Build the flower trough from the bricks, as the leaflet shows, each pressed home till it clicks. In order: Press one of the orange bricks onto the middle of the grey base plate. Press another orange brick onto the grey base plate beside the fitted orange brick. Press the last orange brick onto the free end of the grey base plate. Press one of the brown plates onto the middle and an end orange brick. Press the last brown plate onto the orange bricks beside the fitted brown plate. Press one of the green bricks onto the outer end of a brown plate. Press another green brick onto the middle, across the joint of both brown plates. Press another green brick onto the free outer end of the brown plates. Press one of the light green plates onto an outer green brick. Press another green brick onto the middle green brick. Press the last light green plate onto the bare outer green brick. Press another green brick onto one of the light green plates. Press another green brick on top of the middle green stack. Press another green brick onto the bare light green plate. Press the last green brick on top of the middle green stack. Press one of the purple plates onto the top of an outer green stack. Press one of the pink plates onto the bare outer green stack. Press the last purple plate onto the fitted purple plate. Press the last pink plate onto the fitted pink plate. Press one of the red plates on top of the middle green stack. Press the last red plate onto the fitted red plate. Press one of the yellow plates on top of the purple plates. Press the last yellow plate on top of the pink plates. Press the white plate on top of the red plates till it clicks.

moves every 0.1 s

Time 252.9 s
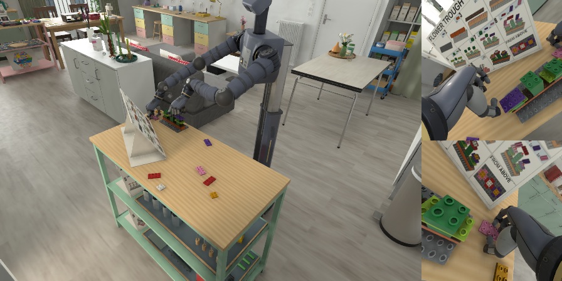C535 R409723636501600500429501429015t518525607i517567608m506544569r490540561l479540555e484647699 L455695594500600500580500560025t516481607i516425607m506456574r490460566l479461559e521637543

R501488500500499501500m500500497r500500497l500500498 L521509486500502500500e515499481
R501481500500498501500 L530513481500504500500
R504473500499496500500m500500497r500501497l500500498 L537516477500505500500
R508466498499493500500e494485521 L542519474500506500500
R516463497500493500500 L544520472501506500500
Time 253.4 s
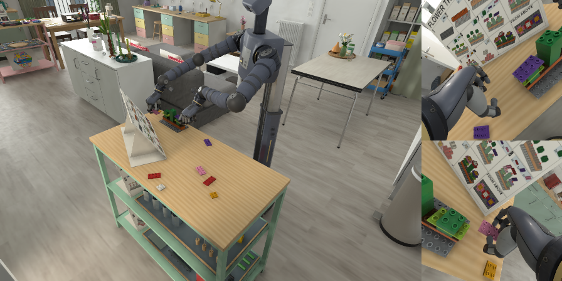C535 R412709635500600500435499424015t518525607i517567608m506544564r490541557l479540553e482643708 L473703583500600500585501553025t516481607i516425607m506456574r490460566l479461559e535638530

R525462495m500501498r499501499l500501499 L544520472501507500500
R532469491500500499500 L544519472500509500500
R536478485500504499500 L545519471500510499500e545488474
R535490483500505500500r500502499l500501499 L541517473500510500500e542485478
R530498484500505500500 L536515476500509500500
